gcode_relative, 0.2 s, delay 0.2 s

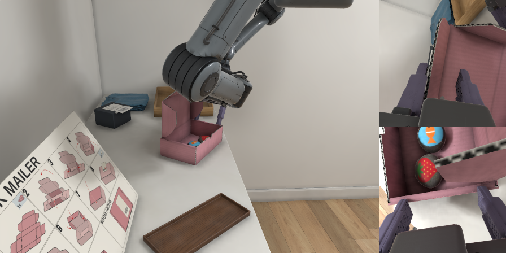R 355 -126 75, 3 51 -86, 100 -5 1, 90. L 390 -24 225, 81 -47 -36, -39 2 -92, 40. Base. Camera -82 937 535, 40 -83 -39, -90 -44 1

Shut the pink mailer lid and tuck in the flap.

T1 G91 G1 X0.0 Y0.0 Z0.0 A0.0 B0.0 C0.0 S90.4
T2 G91 G1 X1.7 Y-0.3 Z6.7 A0.3 B8.0 C0.0 S46.1
